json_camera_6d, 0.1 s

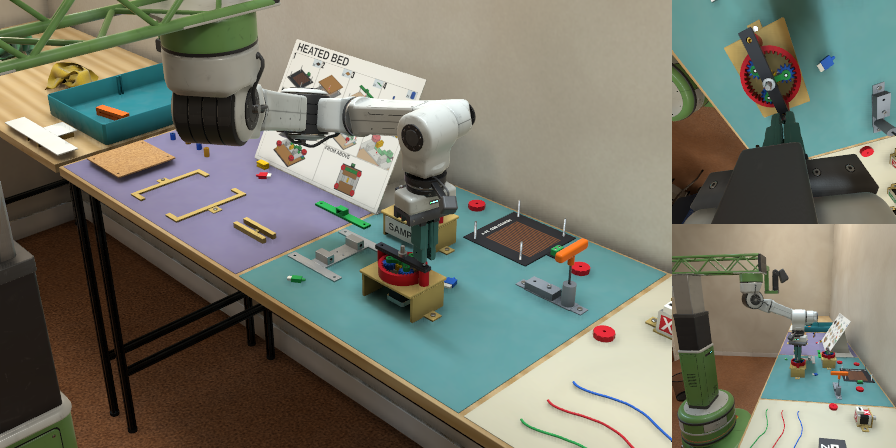R 152 48 1621, 3 88 47, 86 -26 43, 7. Base. Camera 934, -3 -88 -47
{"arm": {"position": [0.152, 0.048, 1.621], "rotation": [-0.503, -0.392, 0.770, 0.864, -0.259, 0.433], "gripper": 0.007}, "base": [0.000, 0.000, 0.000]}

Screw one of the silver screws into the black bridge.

{"arm": {"position": [0.152, 0.052, 1.623], "rotation": [-0.504, -0.392, 0.770, 0.863, -0.259, 0.433], "gripper": 0.000}, "base": [0.000, 0.000, 0.000]}
